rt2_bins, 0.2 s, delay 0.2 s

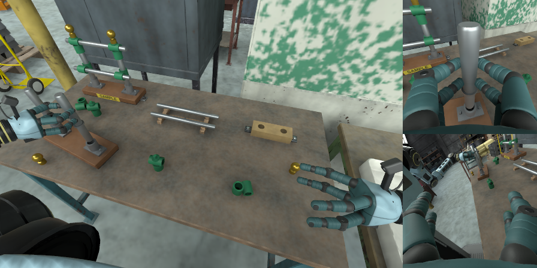R 365 -103 246, -12 98 -15, 90 5 -44, 112, tips 19 -66 131, 19 66 131, -19 66 131, -19 -66 131. L 358 576 214, 92 -30 -25, -31 -95 -1, 17, tips 19 16 130, 19 -17 130, -19 -16 130, -19 15 130. Base. Camera 123 33 609, 61 26 -75, 40 -92 0

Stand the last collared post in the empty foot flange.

0 128 128 128 128 128 128 0 128 128 128 128 128 128 128 128 128 128 128 128 128 128 124 128 128 128 249 128 128 128 128 128 128 128 128 128 128 128 128 128 128 128
